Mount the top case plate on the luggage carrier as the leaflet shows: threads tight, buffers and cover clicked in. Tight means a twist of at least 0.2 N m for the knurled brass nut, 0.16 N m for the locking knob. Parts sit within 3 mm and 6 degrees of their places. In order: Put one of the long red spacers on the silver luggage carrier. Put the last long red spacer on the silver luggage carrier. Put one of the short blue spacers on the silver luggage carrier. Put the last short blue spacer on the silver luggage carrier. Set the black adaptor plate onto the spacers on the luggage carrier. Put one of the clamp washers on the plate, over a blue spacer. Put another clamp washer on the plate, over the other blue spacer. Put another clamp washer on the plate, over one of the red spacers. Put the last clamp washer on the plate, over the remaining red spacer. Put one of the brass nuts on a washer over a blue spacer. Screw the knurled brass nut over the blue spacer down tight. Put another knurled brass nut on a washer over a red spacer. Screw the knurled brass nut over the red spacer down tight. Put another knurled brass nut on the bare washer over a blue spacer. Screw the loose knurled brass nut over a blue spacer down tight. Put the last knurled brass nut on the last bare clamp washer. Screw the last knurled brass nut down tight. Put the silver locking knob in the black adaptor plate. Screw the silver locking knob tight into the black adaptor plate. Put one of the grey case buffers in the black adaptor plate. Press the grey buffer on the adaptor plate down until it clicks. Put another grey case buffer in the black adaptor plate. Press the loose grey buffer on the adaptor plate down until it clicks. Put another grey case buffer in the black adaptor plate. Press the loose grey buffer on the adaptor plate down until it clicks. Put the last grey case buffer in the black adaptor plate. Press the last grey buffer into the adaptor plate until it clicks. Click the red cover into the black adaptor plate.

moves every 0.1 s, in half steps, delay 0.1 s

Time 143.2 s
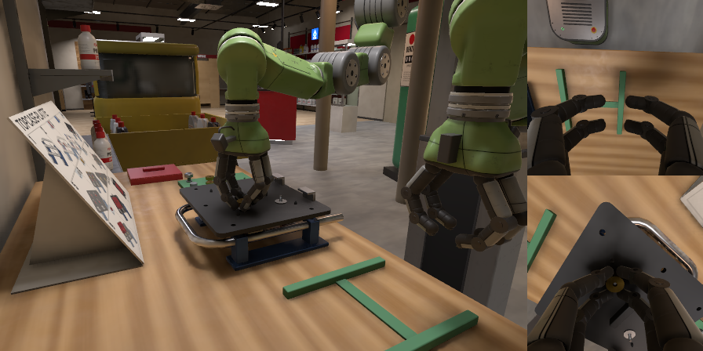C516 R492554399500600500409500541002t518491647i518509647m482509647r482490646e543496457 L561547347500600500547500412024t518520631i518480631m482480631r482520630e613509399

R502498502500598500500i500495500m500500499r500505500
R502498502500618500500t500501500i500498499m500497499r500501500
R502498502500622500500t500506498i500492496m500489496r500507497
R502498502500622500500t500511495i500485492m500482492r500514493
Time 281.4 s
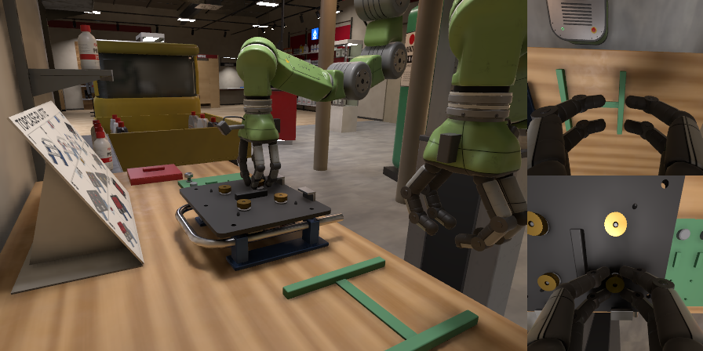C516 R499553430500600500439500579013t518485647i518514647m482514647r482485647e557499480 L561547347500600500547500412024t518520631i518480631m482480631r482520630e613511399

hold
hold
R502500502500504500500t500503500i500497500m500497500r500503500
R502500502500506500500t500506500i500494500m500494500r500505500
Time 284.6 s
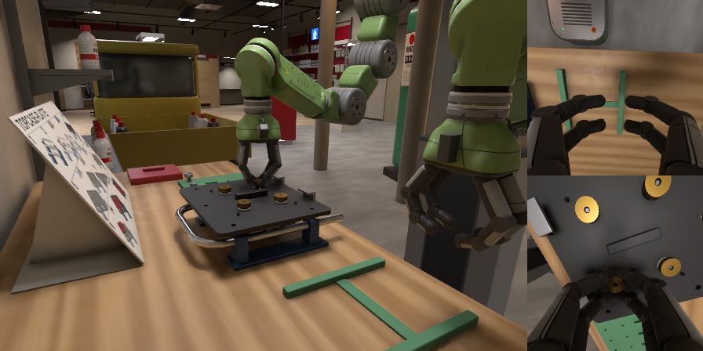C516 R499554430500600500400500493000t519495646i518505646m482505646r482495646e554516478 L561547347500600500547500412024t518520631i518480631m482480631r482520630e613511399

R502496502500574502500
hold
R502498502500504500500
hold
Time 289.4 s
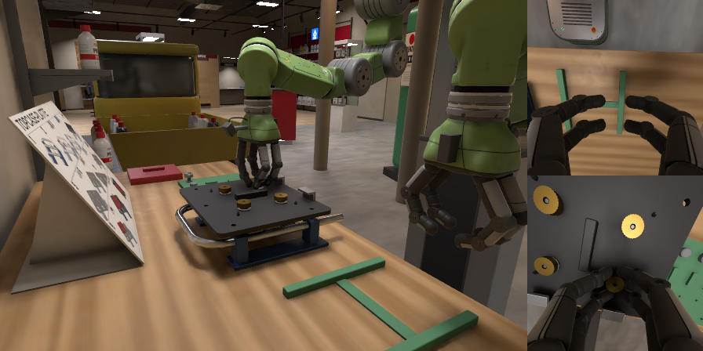C516 R499554430500600500432500573005t518490647i518510647m482510647r482491647e557498480 L561547347500600500547500412024t518520631i518480631m482480631r482520630e613511399

R500500502500596500500t500505500i500499500m500495500
R502500502500616500500t500502499i500496498m500497498r500504498
R502500502500622500500t500506496i500490495m500490495r500510494
R500500502500622500500t500511494i500482491m500483491r500517490
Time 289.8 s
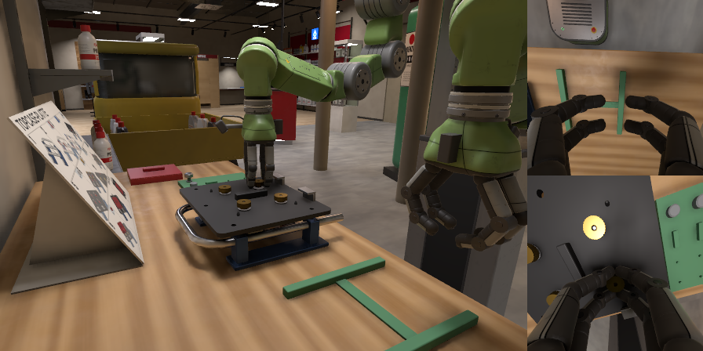C516 R499554430500600500505500600000t519492646i518507646m482508646r482495646e557501480 L561547347500600500547500412024t518520631i518480631m482480631r482520630e613511398

R502498502500622502500t500514493i500480490m500480490r500520489
R502498502500622502500i500482491
R502498502500622500500
R500498500500622500500
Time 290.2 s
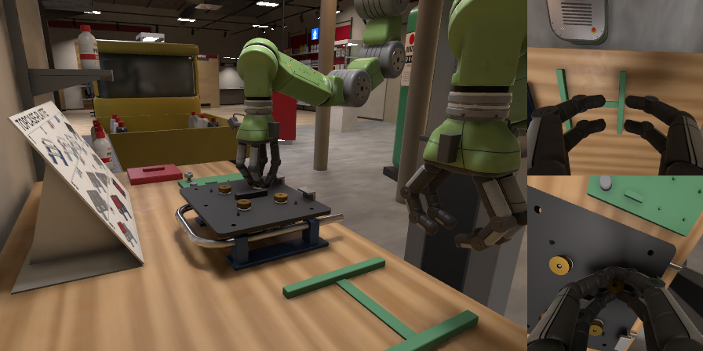C516 R499554430500600500573500569000t519496645i518502645m482507646r482496645e557505480 L561547347500600500547500412024t518520631i518480631m482480631r482520630e613511399

R500498500500622500500
R500498502500622500500r500517491
R502496502500622500500
R502498502500622500500
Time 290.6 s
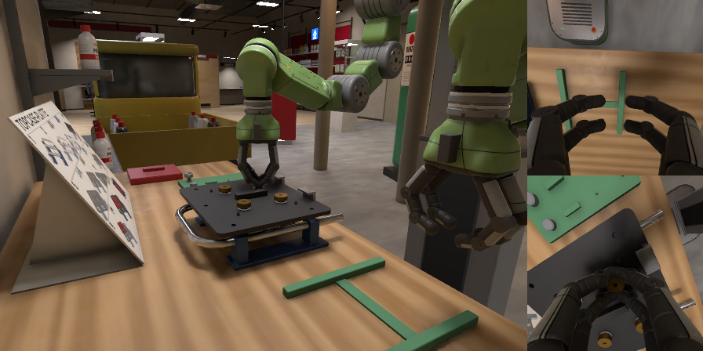C516 R499554430500600500597500476000t519496645i518502645m482505645r482499645e556509479 L561547347500600500547500412024t518520631i518480631m482480631r482520630e613511398

R502498502500620500500r500516491
R502498502500620500500
R502498502500622500500
R502498502498622500500
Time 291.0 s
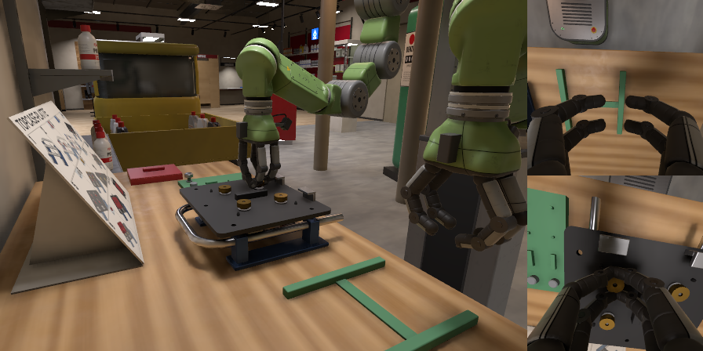C516 R499554430500600500544500410000t519495645i518502645m482505645r482499645e555512478 L561547347500600500547500412024t518520631i518480631m482480631r482520630e613511399

R502498502498622500500
R502498502500622500500
R502498502500620500500
R502498502500620500500
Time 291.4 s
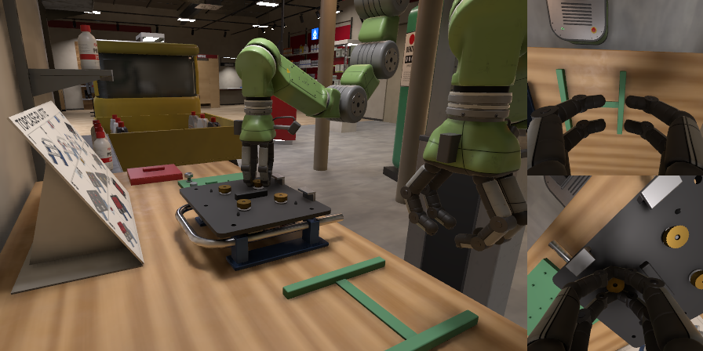C516 R498554430500600500469500405000t519496645i518502645m482505646r482499645e555515478 L561547347500600500547500412024t518520631i518480631m482480631r482520630e613511399

R502498502500622500500
R502498502500622500500
R502498502500622500500
R502498502500622500500
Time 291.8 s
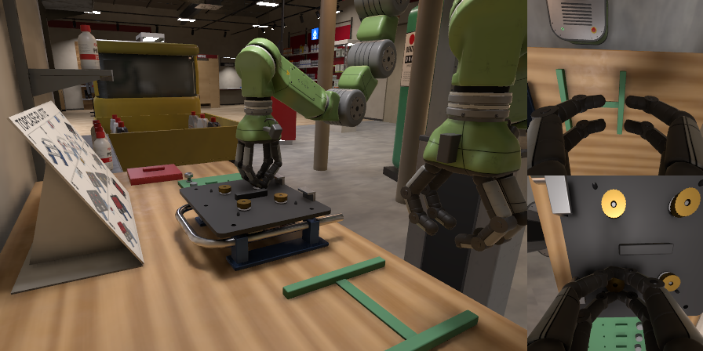C516 R499554430500600500407500463000t519495645i518502645m482505646r482499645e554517477 L561547347500600500547500412024t518520631i518480631m482480631r482520630e613511399

R502498502500614500500
R502498502500572500500
R500498502500528500500
hold
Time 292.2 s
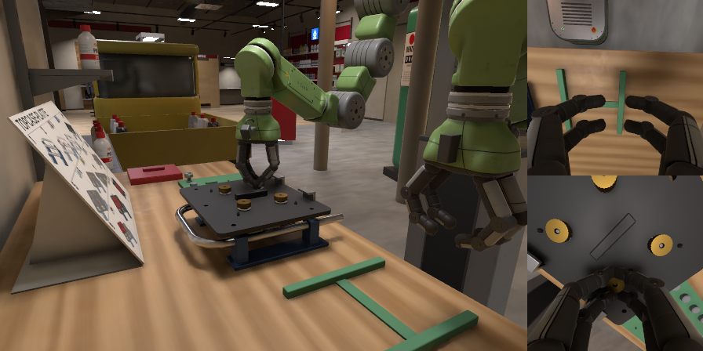C516 R499554430500600500404500528000t519495645i518502644m482506646r482499645e554518477 L561547347500600500547500412024t518520631i518480631m482480631r482520630e613511399

hold
R502498502498496502500
R502498502498494500500t499506497i500492496m500488494r500509495
R502498502500492500500t499498500i500503500m500499499r500496500
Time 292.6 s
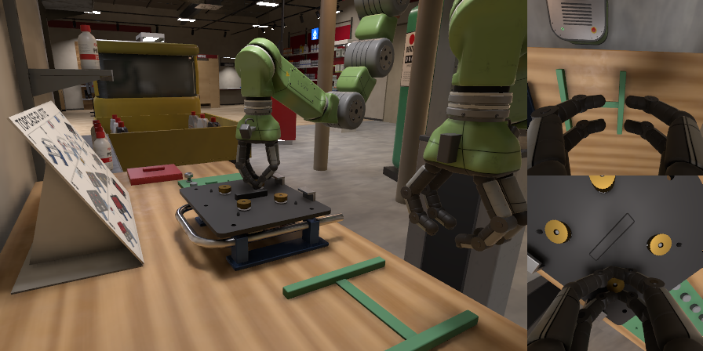C516 R499554430500600500403500526000t519495645i518502645m482506646r482499645e554519477 L561547347500600500547500412024t518520631i518480631m482480631r482520630e613511399

R502498502500484500500t499491502i500511502m500507501r500488502
R502498502500446500500t499490501i500514502m500509501r500486502
R502498502500404500500t500490501i500514502m500511501r500486502
R502498500500384500500t500495500i500510501r500491501
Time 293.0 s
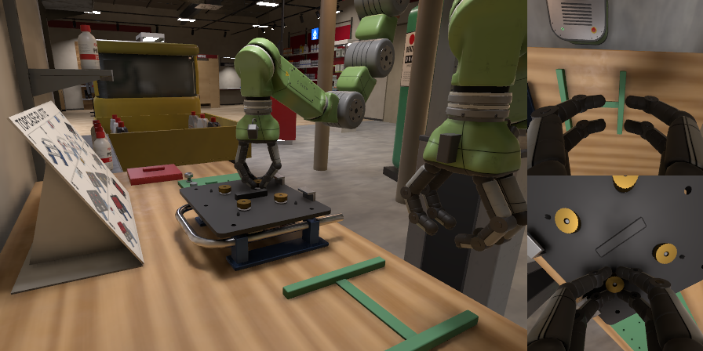C516 R499554430500600500401500488012t518486646i518513646m482513646r482487646e554518477 L561547347500600500547500412024t518520631i518480631m482480631r482520630e613511399

R502498502500380500500t500499500i500502500m500502500r500498500
R502498502500378500500t500502500i500498500r500501500
R502500502500378500500r500502500
R500500502500380500500m500499500r500502500
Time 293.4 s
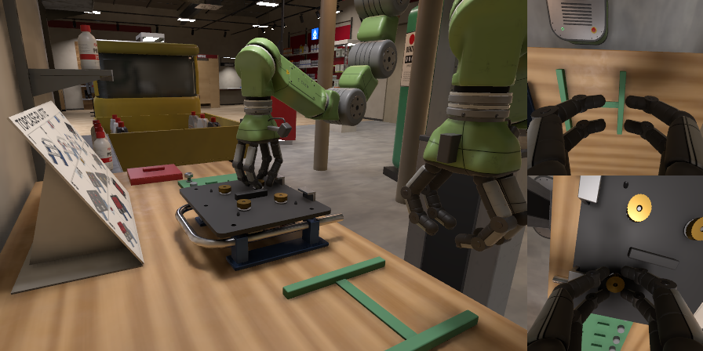C516 R499554430500600500445500416014t518485646i518515646m482515646r482485646e554516477 L561547347500600500547500412024t518520631i518480631m482480631r482520630e613511399

R500498502500380500500
R502498502500380500500
R502498500498380500500
R502500502500380500500
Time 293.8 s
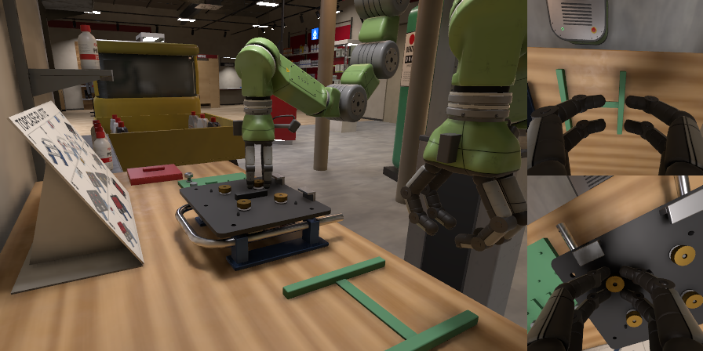C516 R499554430500600500518500402013t518486646i518514646m482514646r482486646e555514478 L561547347500600500547500412024t518520631i518480631m482480631r482520630e613511399

R502498502500380500500
R502498502500380500500
R502498502500380500500
R502498502500378500500
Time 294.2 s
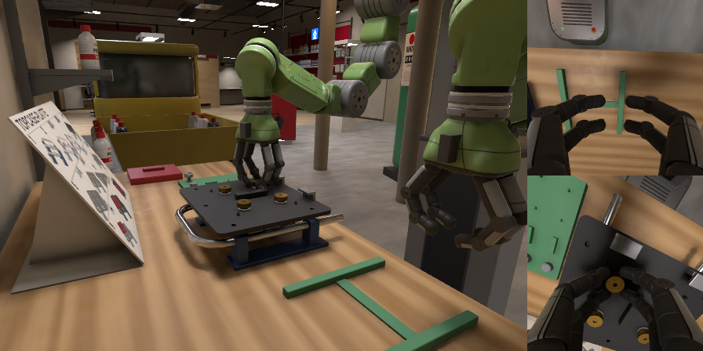C516 R499554430500600500592500461012t518486646i518514646m482514646r482486646e555510478 L561547347500600500547500412024t518520631i518480631m482480631r482520630e613511399

R502500502500380500500
R500498502498380500500
R502498502498380500500
R502498502500380502500
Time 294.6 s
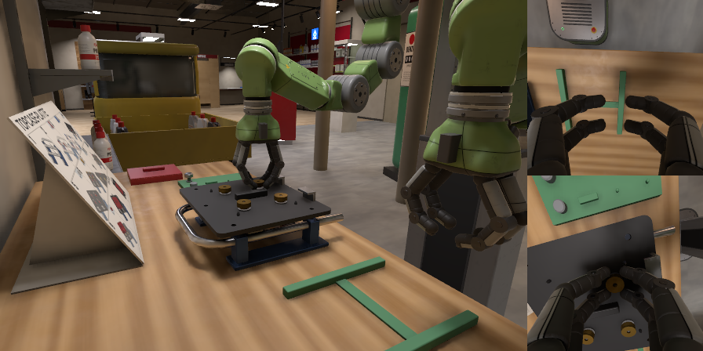C516 R498554430501600500594499535012t518486646i518514646m482514646r482486646e556508479 L561547347500600500547500412024t518520631i518480631m482480631r482520630e613511399

R502500502500378502500
R500498500500378500500
R502498502500380500500
R502498502498380500500
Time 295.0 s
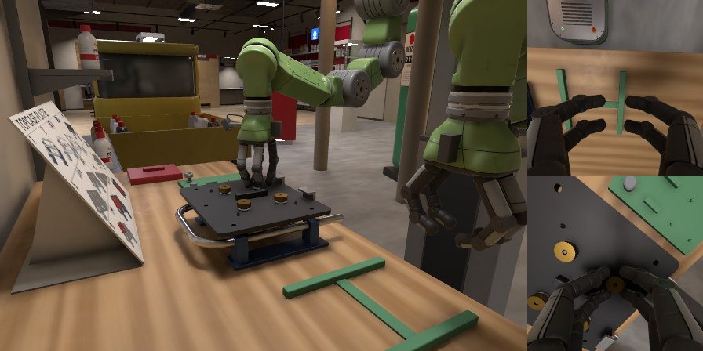C516 R498554430500600500532500595012t518486646i518514646m482514646r482486646e556505479 L561547347500600500547500412024t518520631i518480631m482480631r482520630e613511399

R502500502498380500500
R502500502500380500500
R502498502500388502500
R502498502500428500500
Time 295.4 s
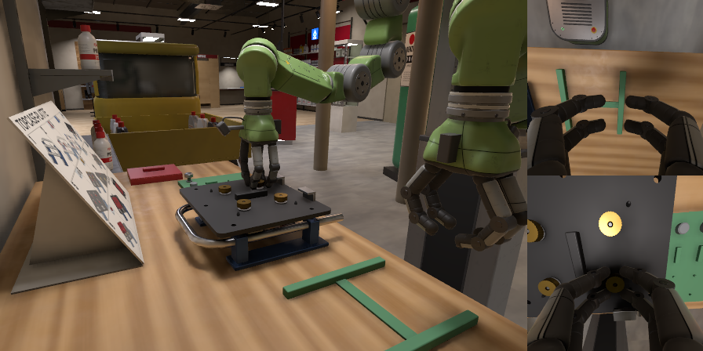C516 R499554430500600500449500586012t518486646i518514646m482514646r482486646e557501480 L561547347500600500547500412024t518520631i518480631m482480631r482520630e613511398

R502498502500472500500
hold
hold
R500500502500504500500t500502500i500498500m500498500r500502500
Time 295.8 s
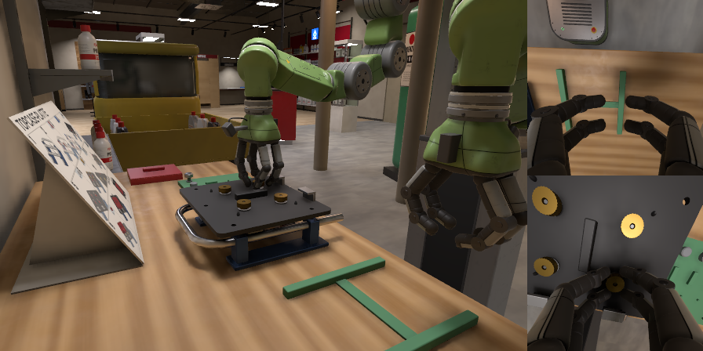C516 R499554430500600500431500573012t518486646i518514646m482514646r482486646e557500480 L561547347500600500547500412024t518520631i518480631m482480631r482520630e613511398

R500500502500506500500t500505500i500496500m500496500r500504500
R502498502500510500500i500495500r500505500
R502498500500520500500t500505500i500495500m500496500r500505500
R502498500500558500500t500505500i500495500m500496500r500505500
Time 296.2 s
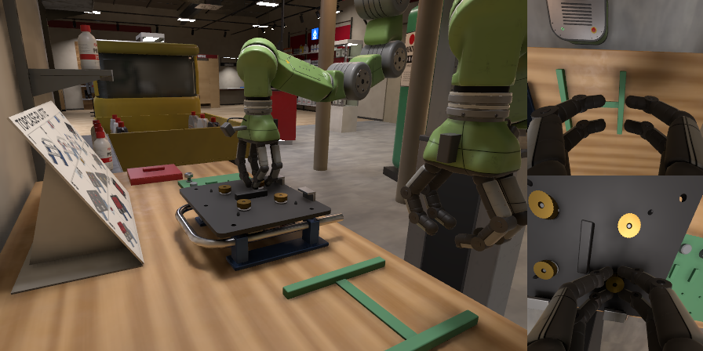C516 R499554430500600500436500577004t518490647i518511646m482511646r482490646e557500480 L561547347500600500547500412024t518520631i518480631m482480631r482520630e613511399

R502498502500596500500t500505500i500495500m500496500r500505500
R502500502500616500500t500501500i500497500m500499500r500501500
R502500502500622500500t500505498i500493497m500493497r500507497
R502500502500622500500t500512494i500485492m500484492r500515492e498510498
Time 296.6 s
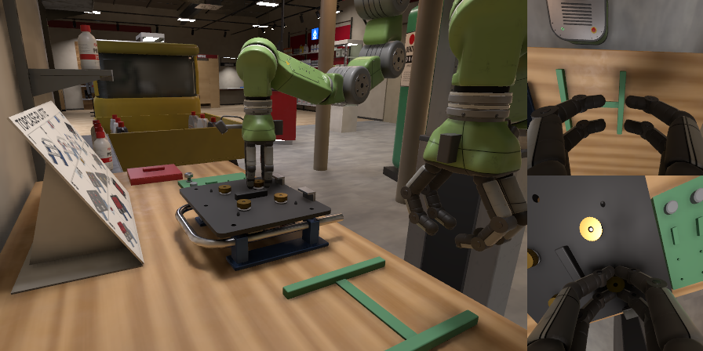C516 R498554430500600500510500600000t519493647i518506647m482509647r482494646e557504479 L561547347500600500547500412024t518520631i518480631m482480631r482520630e613511399

R502500502500622500500t500516492i500480489m500479489r500520489
R502498502500622500500r500518490
R502496502500622502500t499512494m500484492r500515492
R502498502500622502500
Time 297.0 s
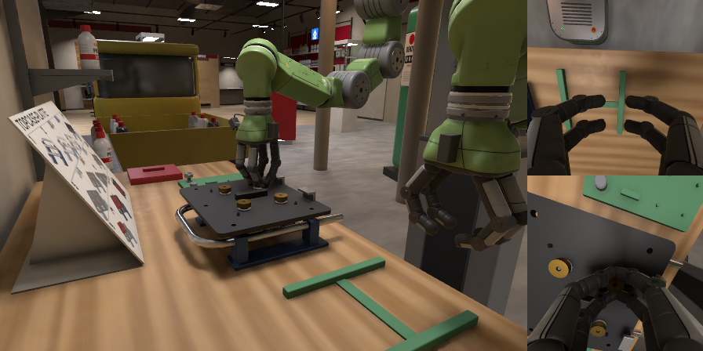C516 R499554430500600500577500564000t519496646i518503645m482504644r482498644e556506479 L561547347500600500547500412024t518520631i518480631m482480631r482520630e613511399

R500498502500622500500
R500498502500620500500
R500498502500620500500i500484492
R502498502500622500500r500516492
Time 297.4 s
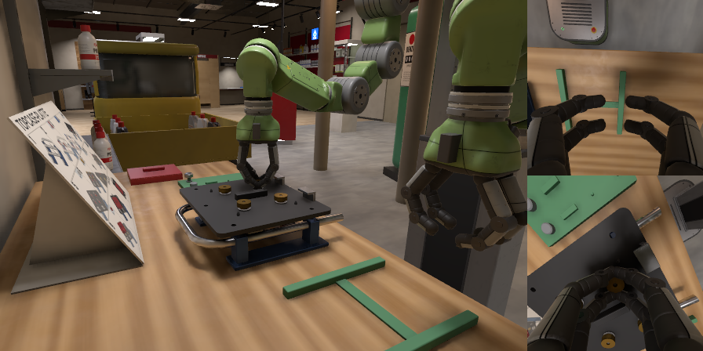C516 R499554430500600500598500482000t519496646i518503645m482504645r482498645e556509479 L561547347500600500547500412024t518520631i518480631m482480631r482520630e613511399

R502498502500622500500
R502498502500622500500
R502498502498622500500i500483491r500516491
R502498502498622500500
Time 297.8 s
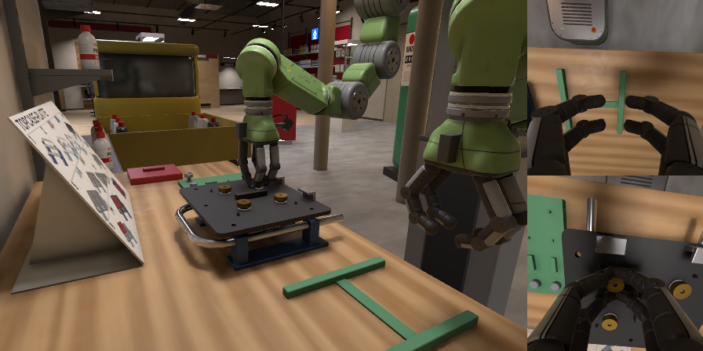C516 R498554430500600500539500408000t519496646i518503645m482505645r482498645e555513478 L561547347500600500547500412024t518520631i518480631m482480631r482520630e613511399

R502498502500620500500
R502498502500620500500
R502498500500622500500m500483491
R502498500498622500500
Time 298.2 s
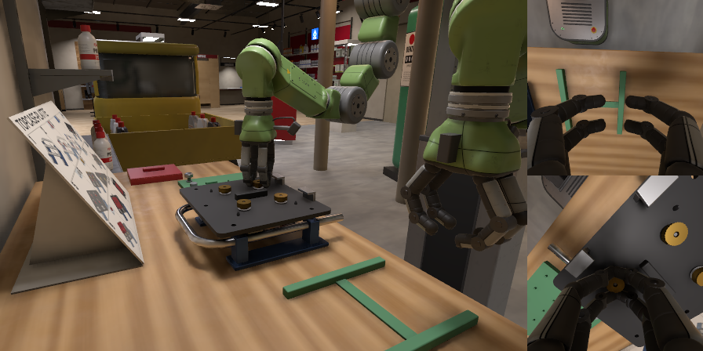C516 R499554430500600500464500407000t519496646i518503645m482505645r482498645e555515478 L561547347500600500547500412024t518520631i518480631m482480631r482520630e613511399

R502498502498622500500
R502498502500622500500
R502498502500622500500
R502498502500622500500
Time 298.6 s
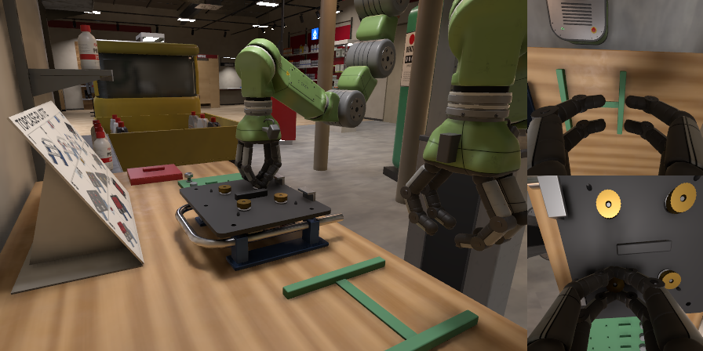C516 R499554430500600500402500479000t519496646i518503645m482505645r482498645e554518477 L561547347500600500547500412024t518520631i518480631m482480631r482520630e613511399

R502498502500612500500
R500498502500572500500
R502498502500528500500
Rt500511494i500486492m500486493r500513493
